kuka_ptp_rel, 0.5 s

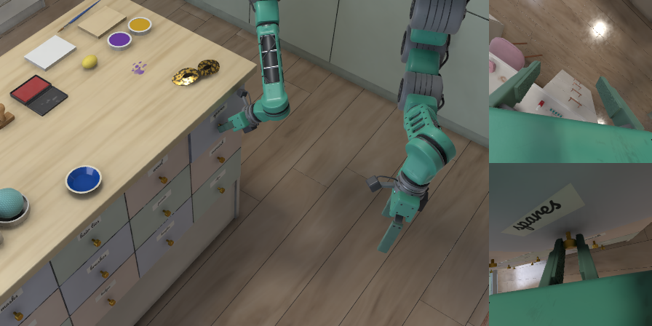R joints -43 -53 28 86 105 104 -58, 168 -305 43, 25 -69 -68, -94 0 -34, 21. L joints 25 -16 86 50 134 144 -145, 476 404 433, 22 -10 -97, -91 -37 -17, 104. Torso joints 363. Base. Camera 1396 652 1694, -53 -37 -76, -59 80 2

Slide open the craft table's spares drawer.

R: PTP_REL {A1 -15.61, A2 10.32, A3 2.76, A4 -8.62, A5 -2.03, A6 17.67, A7 -0.98}
R: GRIP(0.2)
L: PTP_REL {A1 -0.07, A2 -0.01, A3 -0.06, A4 0.07, A5 0.06, A6 -0.05, A7 0.12}
